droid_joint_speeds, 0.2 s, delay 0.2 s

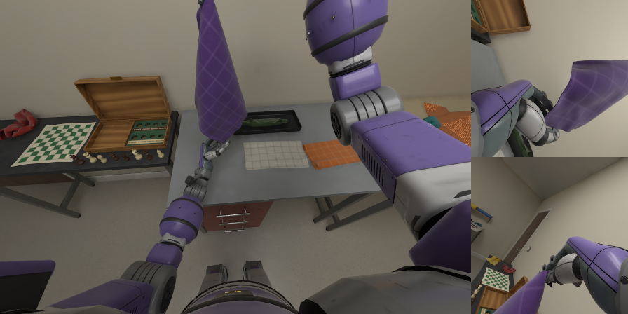R joints 73 17 -23 84 86 -69 -26, 533 14 1349, 24 63 -74, 26 70 67, 0, tips 16 48 124, 28 50 126, 7 52 126, -10 43 56. L joints 10 -1 -12 68 157 -40 -53, 471 2 979, 35 -84 40, -92 -39 -1, 26, tips 15 -26 124, 24 -67 125, 6 -67 125, -10 -40 66. Torso joints 541. Base. Head -5 55. Camera 73 -6 1425, 57 -5 -82, -9 -100 0

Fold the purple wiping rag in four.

[0.00, 0.00, 0.00, 0.00, 0.00, 0.00, 0.00, 1.00, 0.000, 0.000, 0.000, 0.000, 0.000, 0.000, 0.000, 0.000, 0.000, 0.000, 0.000, 0.000, 0.00, 0.00, 0.00, 0.00, 0.00, 0.00, 0.00, 0.81, 0.000, -0.021, 0.000, 0.000, 0.018, 0.000, 0.000, 0.018, 0.000, 0.000, 0.000, 0.000, 0.000, 0.000, 0.000, 0.00, 0.00, 0.00]
